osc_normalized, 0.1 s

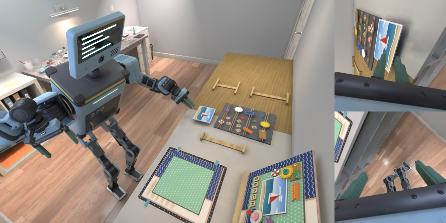R 302 -338 246, 21 13 -97, -48 -85 -22, 110. L 498 387 68, 77 15 -62, -61 -12 -79, 19. Base. Camera 985 -454 819, -50 60 -63, 80 60 -7

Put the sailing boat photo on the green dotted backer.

[0.000, 0.000, 0.000, 0.000, 0.000, 0.000, -1.00, 0.002, -0.001, -0.003, 0.002, -0.010, -0.001, 0.65, 0.000, 0.000, 0.000]
